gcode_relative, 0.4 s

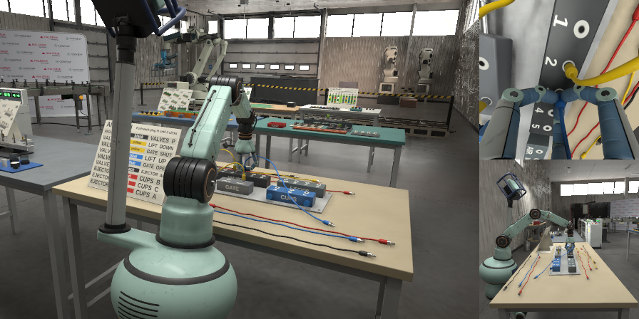R 577 99 62, 1 0 -100, 97 -26 0, 9, tips 0 -11 131, 12 6 132, -12 6 131. Base. Camera -807 -483 510, 89 39 -25, 41 -91 3

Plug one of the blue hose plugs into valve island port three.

G91 G1 X-0.4 Y0.4 Z2.1 A0.0 B0.0 C0.0 S28.6
M100 (thumb) 0.0 -27.6 11.4
M100 (index) 28.5 17.2 16.6
M100 (middle) -28.0 16.5 15.5
